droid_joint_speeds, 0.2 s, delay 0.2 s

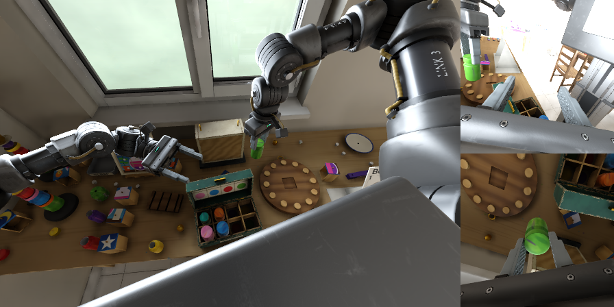R joints 112 36 -116 126 -70 7 -22, 435 -248 268, 0 -1 -100, -33 94 -1, 38. L joints 74 29 -92 97 -31 55 -131, 387 -6 314, -65 -75 -14, -75 66 0, 72. Torso joints 801. Base. Head -20 54. Camera 119 -25 726, 55 -20 -81, -34 -94 0

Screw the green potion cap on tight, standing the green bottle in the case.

[0.12, -0.36, 0.13, 0.14, 0.04, 0.13, -1.30, 1.00, 0.00, 0.00, 0.00, -0.01, 0.00, 0.00, 0.00, 0.35, -0.001, 0.000, 0.000, 0.00, 0.00, 0.00]
